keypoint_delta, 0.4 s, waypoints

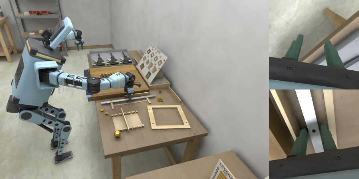R -14 885 1231, 0 100 1, 28 1 -96, 30. L -663 796 2141, 1 100 0, 67 -1 74, 46. Base. Camera 1712, 2 54 84, 100 -4 0

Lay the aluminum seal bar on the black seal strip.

R500500500508500471492500529 L500500500 B500500500
